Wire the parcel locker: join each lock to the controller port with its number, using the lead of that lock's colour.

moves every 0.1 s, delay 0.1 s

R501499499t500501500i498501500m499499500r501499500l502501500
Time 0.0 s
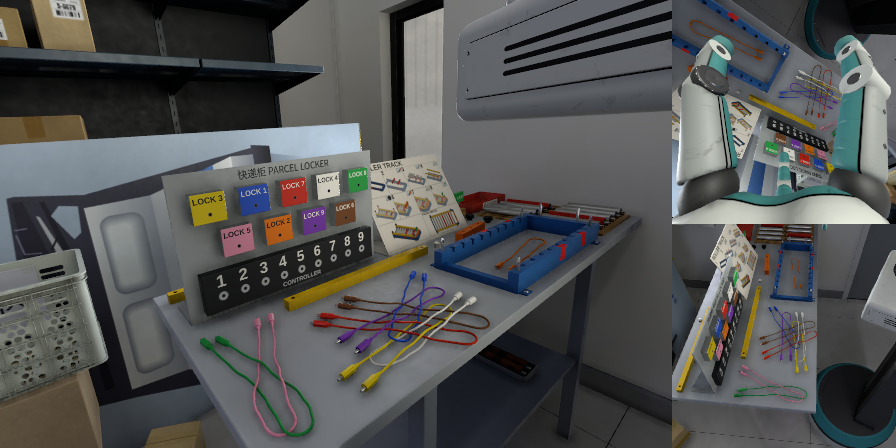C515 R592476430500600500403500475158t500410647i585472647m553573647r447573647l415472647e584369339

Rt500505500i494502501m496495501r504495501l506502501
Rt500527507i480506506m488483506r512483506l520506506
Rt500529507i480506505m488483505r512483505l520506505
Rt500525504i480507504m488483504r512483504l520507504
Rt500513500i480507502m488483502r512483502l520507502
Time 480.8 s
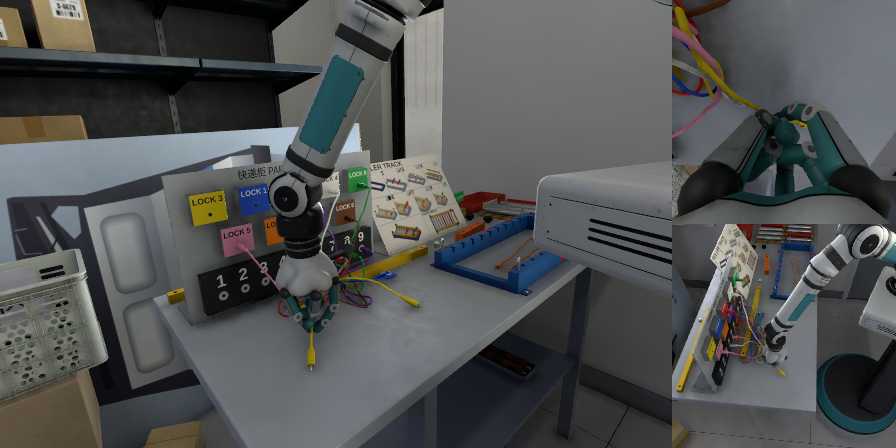C515 R481589387502600507476507403025t500516621i506500643m485479575r512485597l495501643e537444356

R502509501t500511483
hold
R501498499
Rt500511482
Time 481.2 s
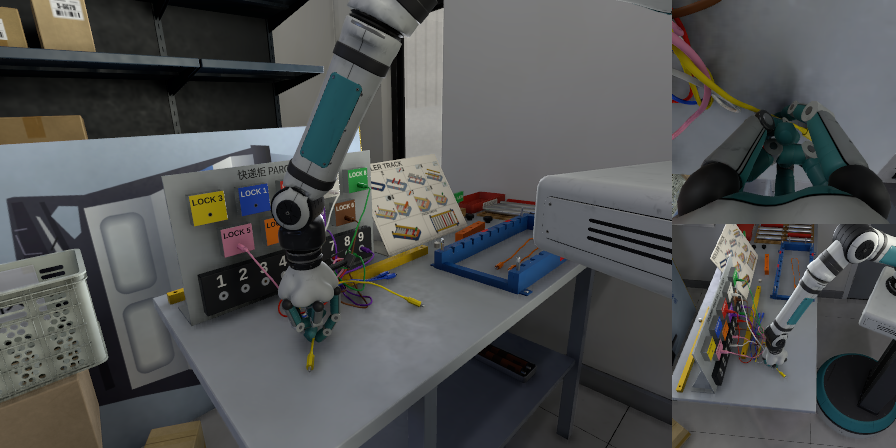C515 R481593387502600507476507403025t500517622i506500643m485479575r512485597l495501643e535448357

Rt500511481i501498502l499497502
Rt500512480i508496501l493495501
Rt500512480l493495501
Rt500511483i508497501l492497501
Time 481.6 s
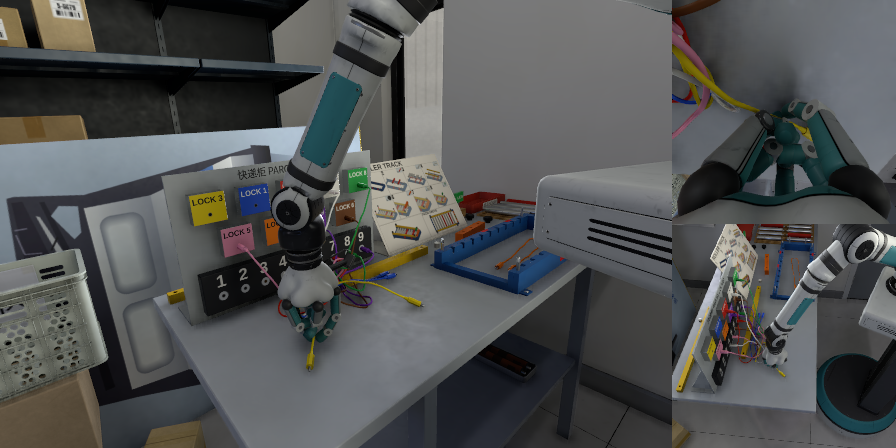C515 R481593387502600507476507403025t500517621i509497644m485479575r512485597l492498644e535448357

Ri508497500l492497500
Ri508497500l492498500
Rt500511482i509497501l492497500
Rt500511481i511496502l489497502
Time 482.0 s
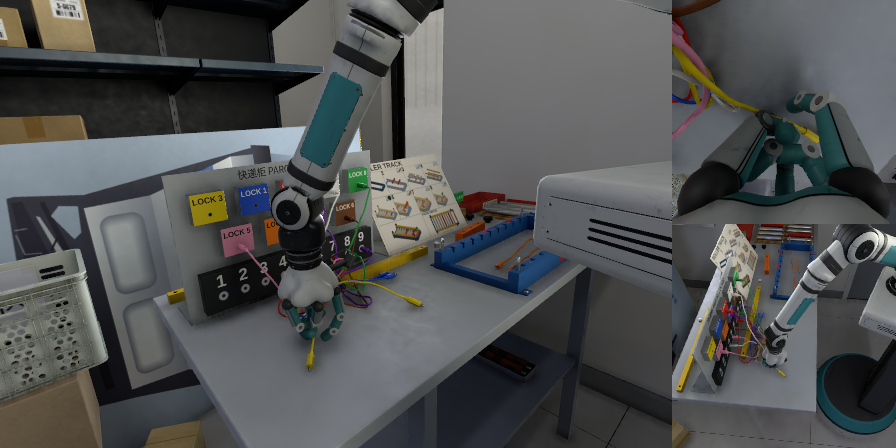C515 R481593387502600507476507403025t500516622i518494644m485479575r512485597l482494644e535448357

Rt500512479i512496502l488496502
Ri510497502l489496502
Rt500511483
Ri503499500
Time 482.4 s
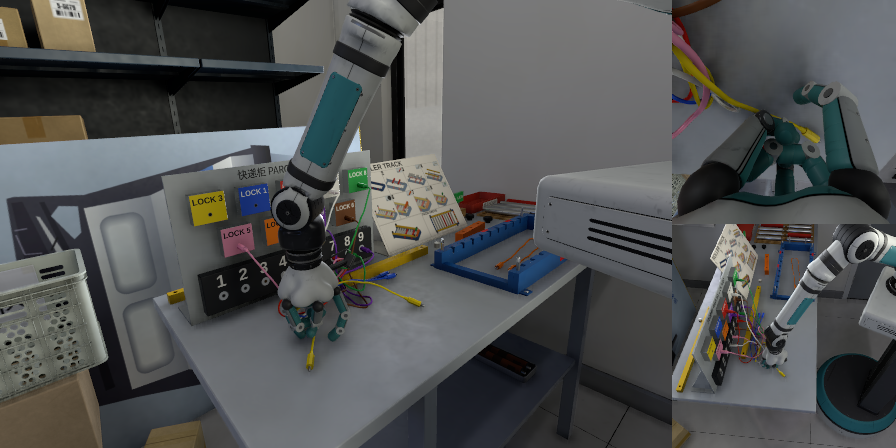C515 R481593387502600507476507403025t500517621i531490647m485479575r512485597l470490647e535448357

hold
Rt500511482l499500500
R501489500t500511480
R501475500t500512478
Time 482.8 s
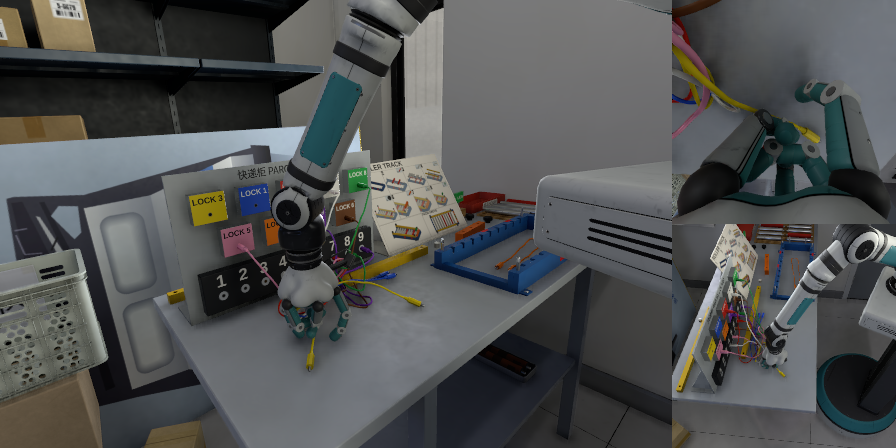C515 R481592387502600507476507403025t500516623i533489646m485479575r512485597l468489647e535448357

R501466499t500512477
R501465499
R501465499
R501466499m502502516
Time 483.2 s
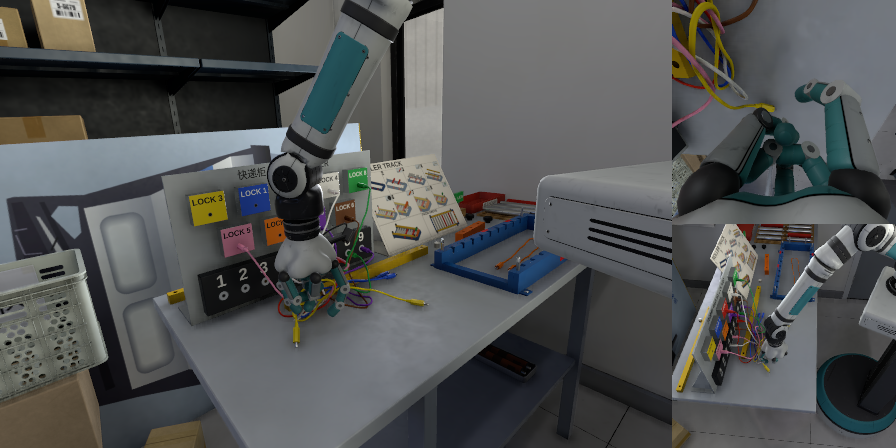C515 R481578387502600507476507403025t500516621i533489646m485479574r512485596l467489647e540439355

R501476500
R501490499
hold
hold
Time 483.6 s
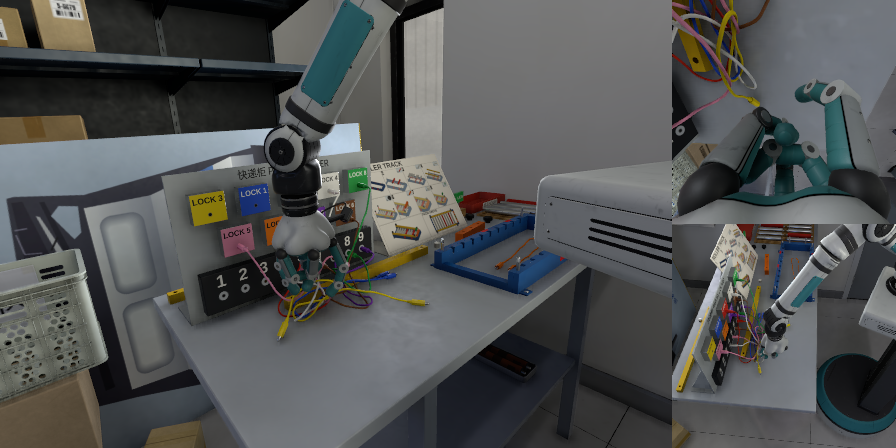C515 R481570387502600507476507403025t500515622i533489646m485479574r512485596l467489647e544433353

Rt500509490i496501500l504501500
Rt500512480i492503501l508503501
Rt500513477i492503501l508503501
Rt500513476i492503501l508503501
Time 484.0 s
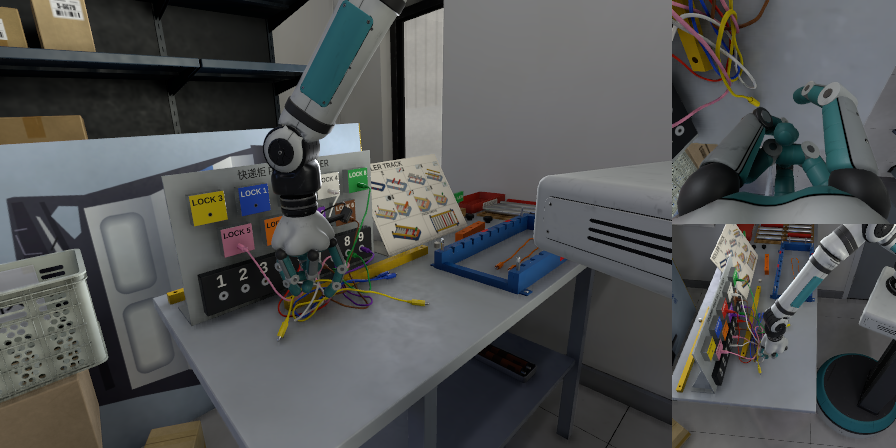C515 R481570387502600507476507403024t500515624i528491647m485479574r512485596l472491648e544433353

Ri491503500l510503499
Ri490503499l510503499
hold
Rt500512482l504501499
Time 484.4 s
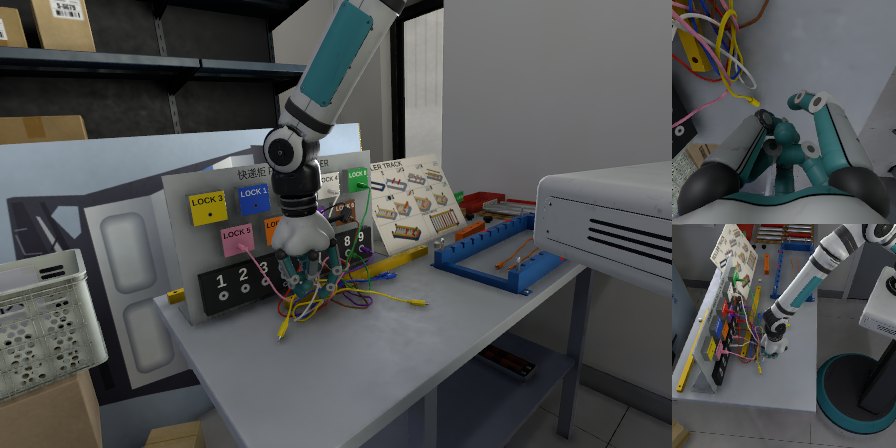C515 R481570387502600507476507403025t500516620i518494647m485479574r512485596l482494648e544433353

hold
hold
R499496500500510502500
R497493500500522503500
R496492500499528503500t500512479
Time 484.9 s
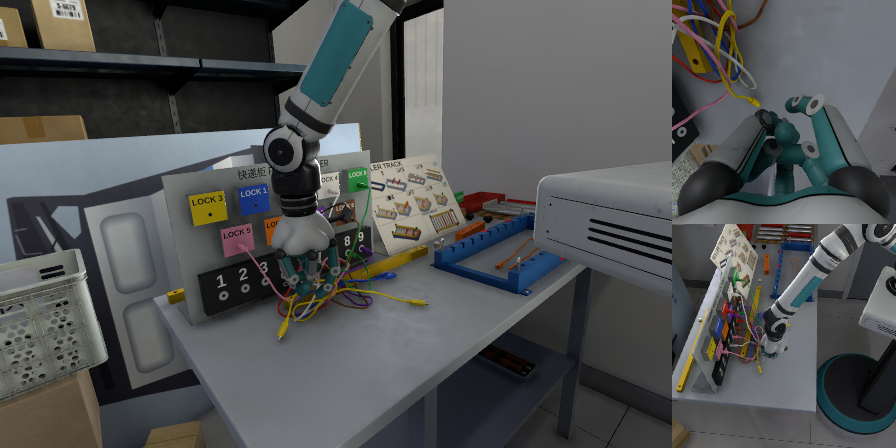C515 R480569387501600507465507406025t500516622i515495647m485479574r512485597l485495647e544433353

R495493500499530503500
R495494501499531503500t500511483r500498496
R495494501499531503500
R496495501499531503500
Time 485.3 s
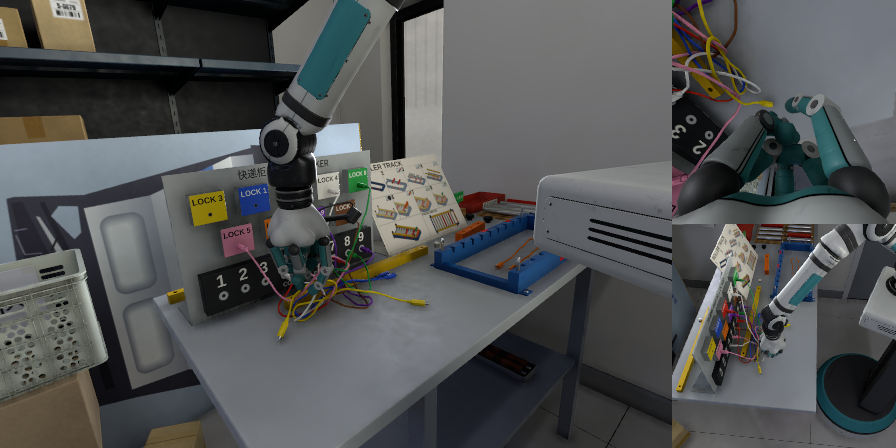C515 R477567388499600505427503432025t500517621i515495647m485479575r512485597l485495647e544433354

R496495502498531502500m502503515
R496496502498531502500t500511480
R496497502499531502500t500512479
R497497502498532502500
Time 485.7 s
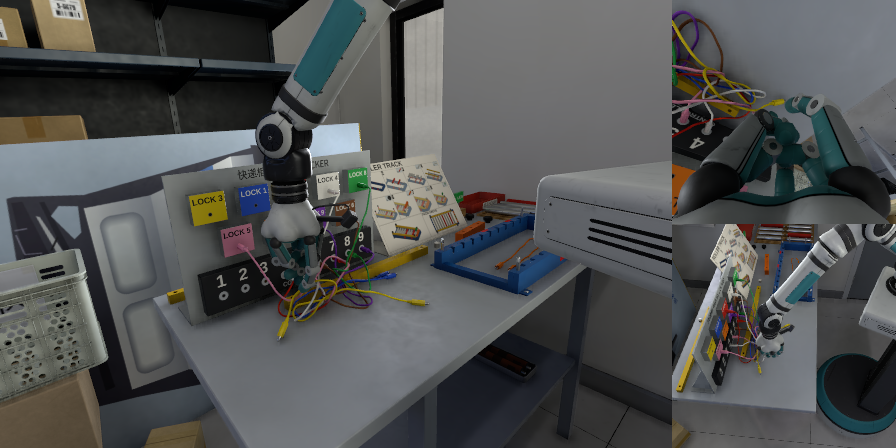C515 R475565388498600503405499467025t500516622i515495647m485479575r512485597l485495647e544433354

R497497503498532502500t500511482
R497497504498531502500t500511483
R497498503498531502500
R497499503498531501500
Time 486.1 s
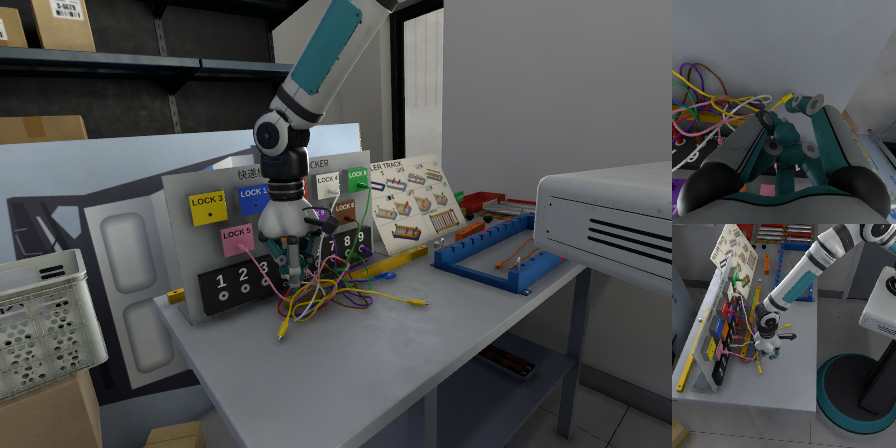C515 R473565390497600501401497515025t500517621i515495647m485479575r512485597l485495647e544434355

R498499503497531501500t500511480
R498499503497531501500t500512479
R498500503497531501500
R498501503497531500500t500511482
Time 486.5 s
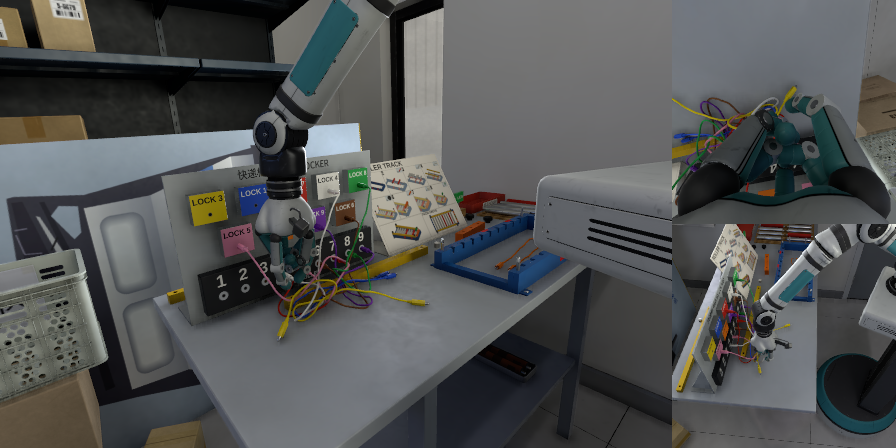C515 R471565391496600499420497560025t500517621i515495647m485479575r512485597l485495647e544435357

R498501503497531500500t500511483
R498501503497531500500
R499502502497531500500
R499503502497531499500t500511480
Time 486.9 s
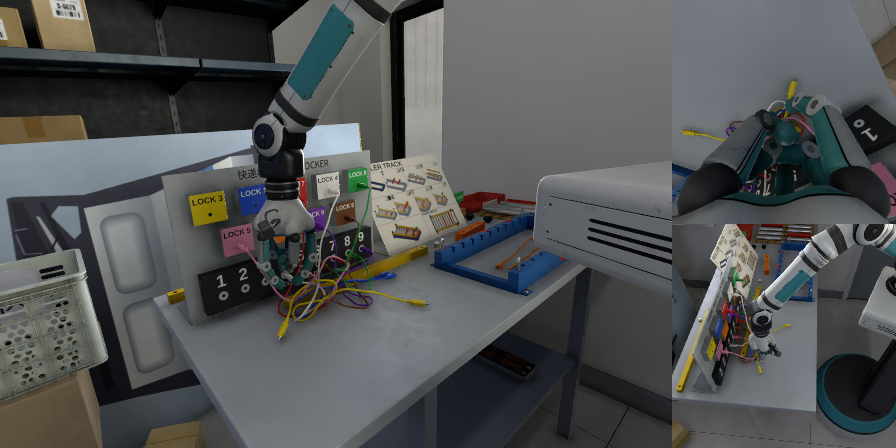C515 R470566393495600497456501590025t500516622i515495647m485479575r512485597l485495647e543437358

R499503502497531499500t500512479
R499504502497531499500
R499504502496531499500t500511482
R499505502496531499500t500511483
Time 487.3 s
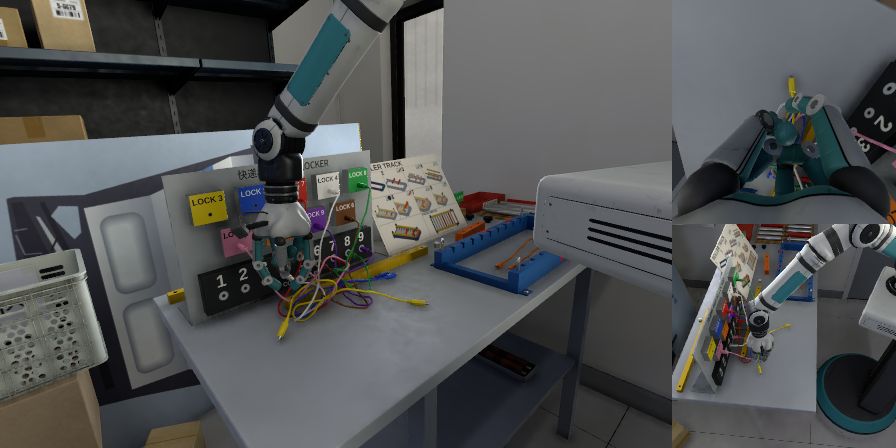C515 R469568394495600494503506600025t500517620i515495647m485479575r512485597l485495647e542440360

R499506502497530498500
R499508502497525498500
R498510503498518499500t500511480
R497515504499510500500t500512479
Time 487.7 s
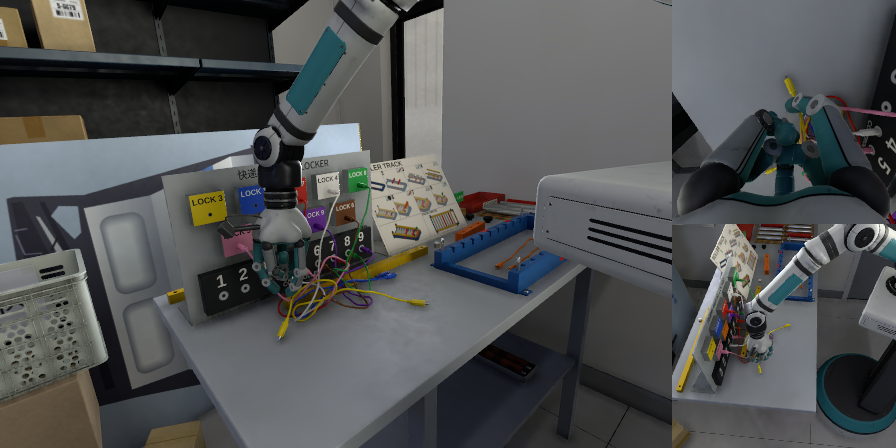C515 R468571395495599491545510588025t500516622i515495647m485479575r512485597l485495647e540443362

R496519504
R498512503500500500500t500511482
R500503501t500511483
hold
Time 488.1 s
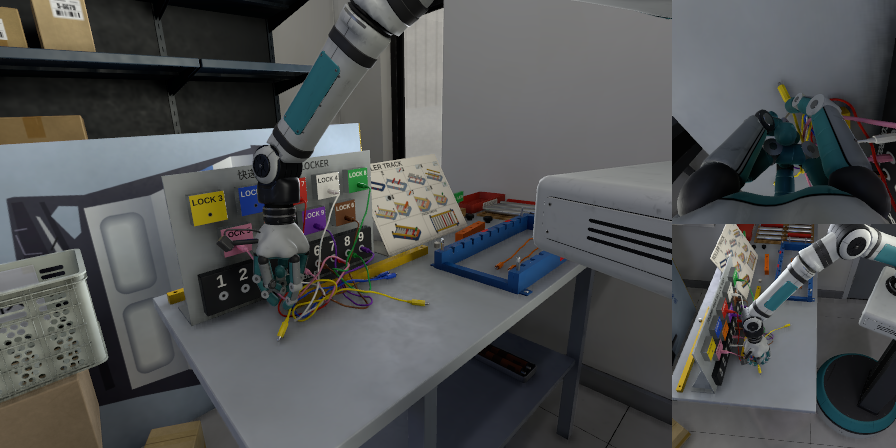C515 R466578397494599491553511584025t500517621i515495647m485479575r512485597l485495647e538449364

hold
R500510498499500501500t500511480
R500523498498499501500t500512479
R500528499498499501500
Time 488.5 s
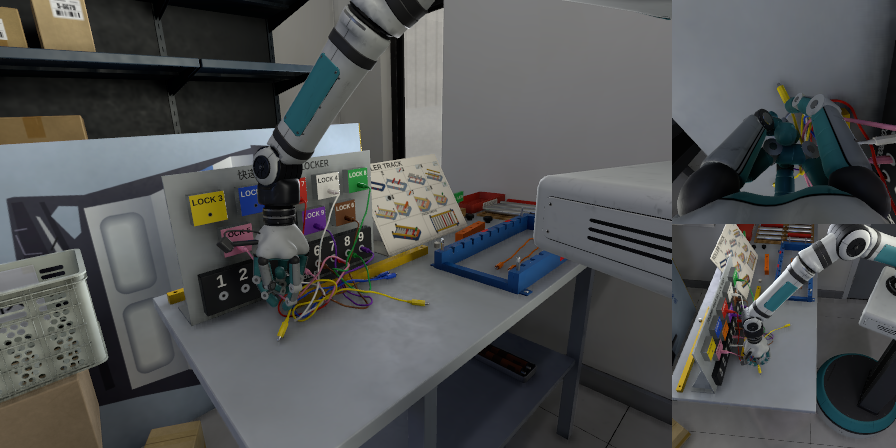C515 R466580397494599490553512584025t500516622i515495647m485479575r512485597l485495647e537451364

R501526499499500502500t500511482
R501520498t500511483
R501513498
R501506499
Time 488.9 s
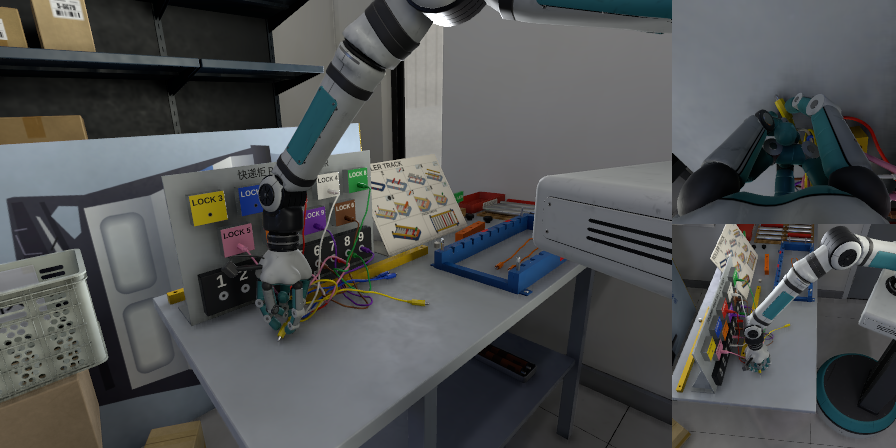C515 R465592396492599488552514584025t500517622i515495647m485479575r512485597l485495647e534460367

Rt500511480
hold
Rt500512480
Rt500511482
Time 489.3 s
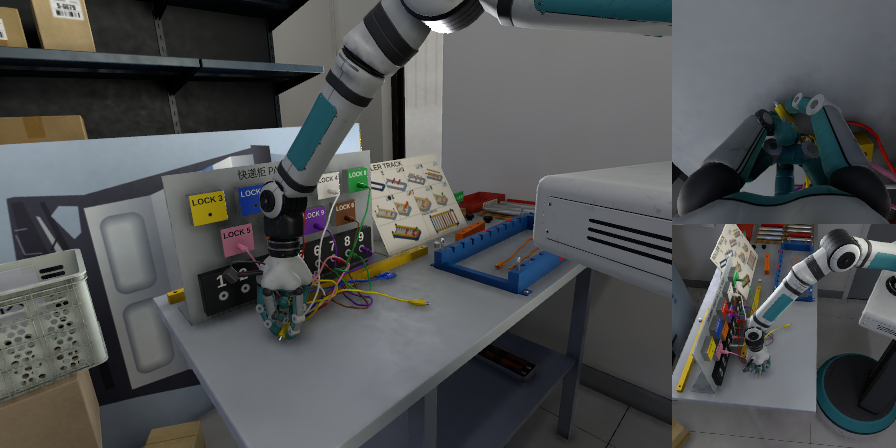C515 R466594396492599488552514584025t500517620i515495647m485479575r512485597l485495647e534460367

R501499499499499500500t500511483
R501499501496498502500
R502499503491496505500
R503499504488494507500t500511480
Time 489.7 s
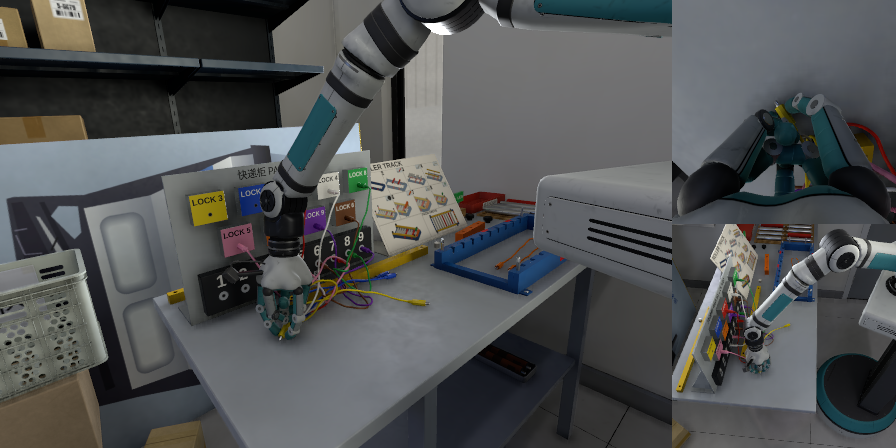C515 R465594396492599485551517584025t500516622i515495647m485479575r512485597l485495647e534461368

R503499504488494508500
R502499503491496506500t500512480
Rt500511482
Rt500511483
